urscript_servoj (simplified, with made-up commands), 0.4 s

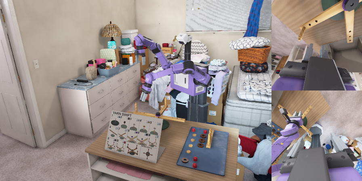R joints 153 9 43 54 28 -139 83, 498 -132 1338, 0 0 -100, 0 -100 0, 94. L joints 129 10 54 89 -54 -64 -100, 580 4 1042, 41 -6 -91, 12 99 0, 27. Torso joints 752. Base. Camera 1498 1486 1770, -47 -81 -34, -85 52 -6
right: servoj([2.6675, 0.1559, 0.7556, 0.9510, 0.4806, -2.4290, 1.4401])
right: rq_move(0)
left: servoj([2.2460, 0.1794, 0.9396, 1.5562, -0.9441, -1.1212, -1.7495])
left: rq_move(183)
set_torso([0.752])
set_base([0.000, 0.000, 0.0000])

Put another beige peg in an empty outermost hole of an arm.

right: servoj([2.6678, 0.1572, 0.7561, 0.9542, 0.4764, -2.4249, 1.4380])
left: servoj([2.3733, 0.2680, 0.7959, 1.7466, -0.9319, -1.1483, -1.4086])
set_base([0.000, 0.000, 0.0002])
